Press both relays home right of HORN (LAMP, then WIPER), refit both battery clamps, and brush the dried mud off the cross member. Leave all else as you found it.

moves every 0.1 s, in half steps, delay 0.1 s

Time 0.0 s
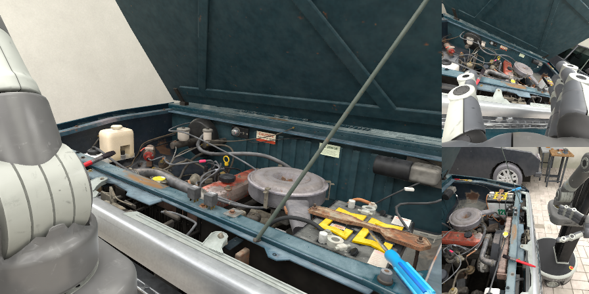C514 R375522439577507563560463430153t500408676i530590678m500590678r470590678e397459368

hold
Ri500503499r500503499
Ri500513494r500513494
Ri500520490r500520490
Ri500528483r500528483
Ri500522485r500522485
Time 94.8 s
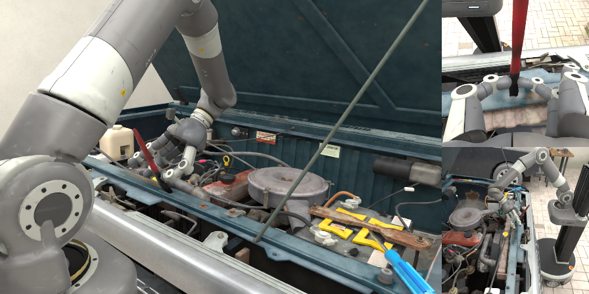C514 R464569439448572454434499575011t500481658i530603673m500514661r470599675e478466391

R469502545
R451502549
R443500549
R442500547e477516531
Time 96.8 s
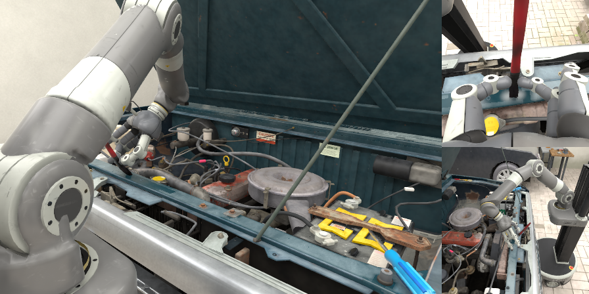C514 R430569467448572454434500575010t500481658i530603673m500514661r470599675e467478409

R556500454
R556500454
R556498454
R556500454e511478472
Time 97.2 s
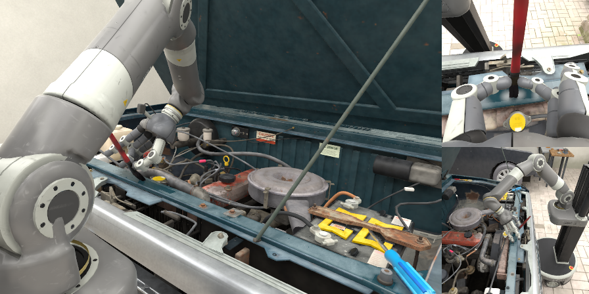C514 R443569457448572454434499575010t500481658i530603673m500514661r470599675e472472401

R555500452
R556500454
R556500454
R554500455
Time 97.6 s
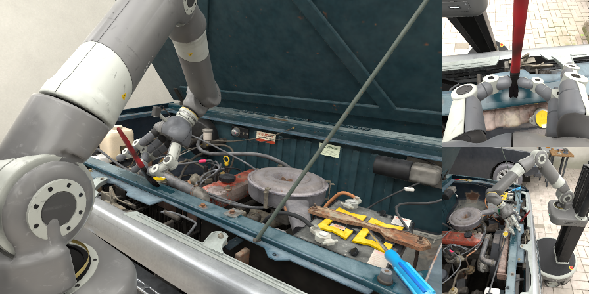C514 R455569446448572455434499575011t500481658i530603673m500514661r470599675e475468395

R553502456
R545500465
R518502496
R489502528
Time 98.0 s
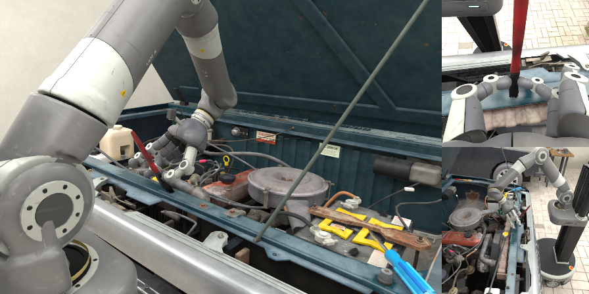C514 R464569440448572454434499575010t500481658i530603673m500514661r470599675e477466391

R463502544
R448500546
R444500546
R444500546
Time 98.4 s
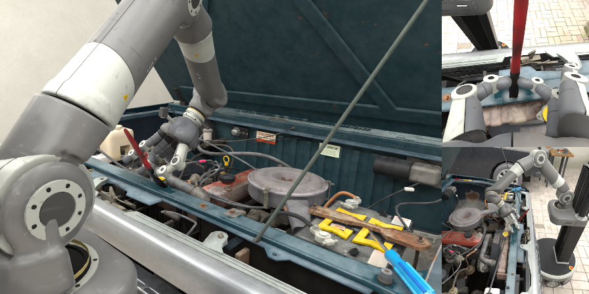C514 R454569450449572454433500574010t500481658i530603673m500514661r470599675e475470398

R444500546
R446500545
R446500545
R444500546
